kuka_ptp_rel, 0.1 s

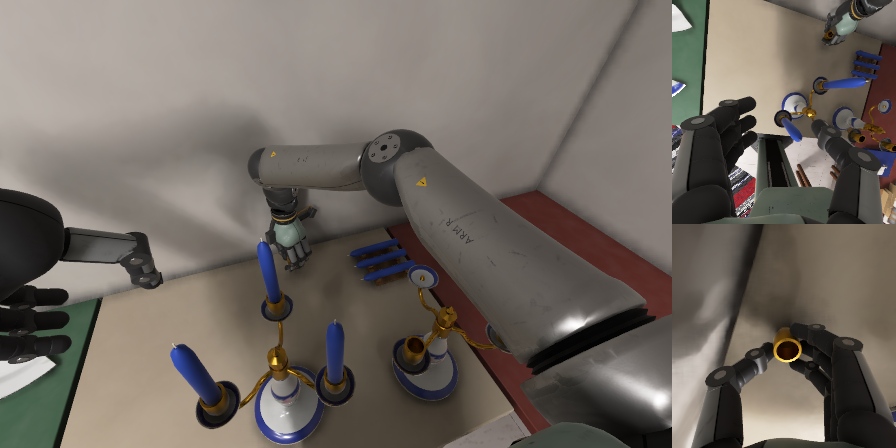R joints 97 1 -127 49 -64 29 -67, 674 -91 34, 0 1 -100, -87 -50 0, 24, tips 0 -18 144, 23 16 145, 0 23 147, -23 13 145. L joints 156 43 -95 137 -73 42 -70, 351 122 402, 32 -13 -94, 9 -98 17, 64, tips 0 42 145, 23 -40 147, 0 -40 147, -23 -40 147. Torso joints 689. Base. Camera 134 -27 624, 71 -26 -66, -34 -94 0

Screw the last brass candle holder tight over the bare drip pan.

R: PTP_REL {A1 0.18, A2 0.17, A3 0.06, A4 0.26, A5 -0.07, A6 -0.02, A7 0.01}
R: GRIP(9.3)
L: GRIP(64.5)
